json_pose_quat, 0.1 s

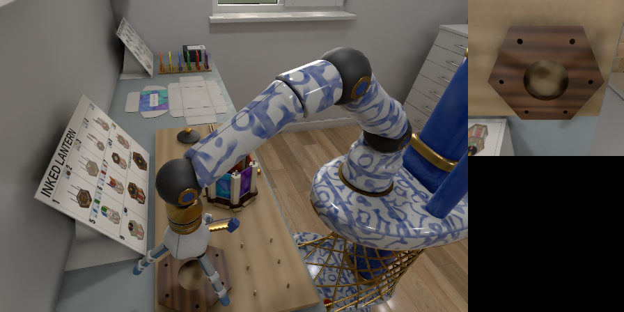R 602 186 91, 0 0 -100, 48 88 0, 142, tips 0 -108 127, 95 55 129, -95 55 129. Base. Camera 584 487 639, -17 -75 -64, -98 19 3
{"arm": {"position": [0.602, 0.186, 0.091], "rotation": [0.001, 0.245, 0.970, 0.000], "gripper": 0.142, "thumb": [0.000, -0.108, 0.127], "index": [0.095, 0.055, 0.129], "middle": [-0.095, 0.055, 0.129]}, "base": [0.000, 0.000, 0.000]}

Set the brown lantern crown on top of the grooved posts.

{"arm": {"thumb": [0.000, -0.107, 0.128], "index": [0.094, 0.054, 0.129], "middle": [-0.094, 0.055, 0.129]}}
